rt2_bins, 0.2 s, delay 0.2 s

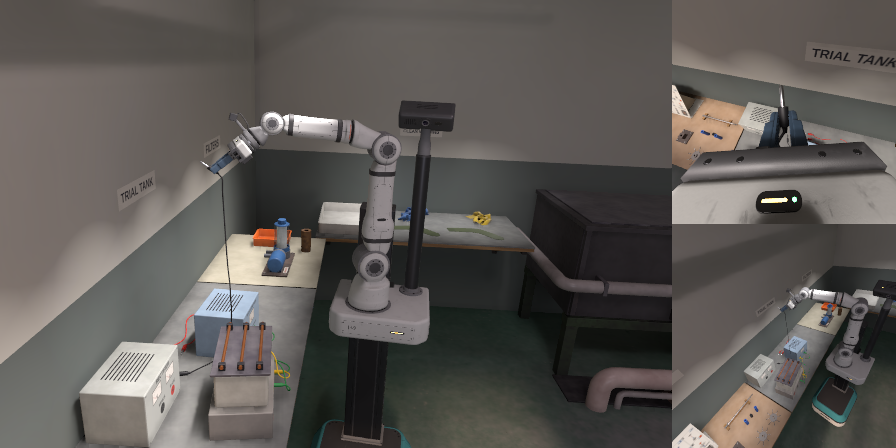R 255 -483 714, 35 -71 -62, -90 -44 0, 13. Base. Camera 1695 119 1048, -94 -14 -31, -16 99 4

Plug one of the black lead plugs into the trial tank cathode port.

0 128 128 121 128 128 128 255 128 128 128
